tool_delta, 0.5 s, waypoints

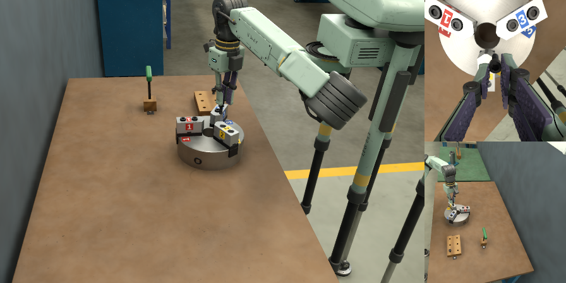R 58 534 1023, 0 100 0, 77 0 64, 14. Base. Camera 1544, 3 55 83, 100 -5 0

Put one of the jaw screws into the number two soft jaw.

R469483515500499500496 B500500500
